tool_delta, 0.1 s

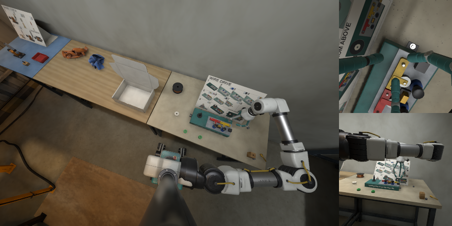R 499 843 257, -1 100 0, -45 0 -89, 44, tips 0 -29 199, 25 14 199, -25 14 200. Base. Camera 955, -1 93 36, 100 1 0

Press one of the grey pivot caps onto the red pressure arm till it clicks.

R569479500500501505504t500498500i502502500m499501500 B500500500
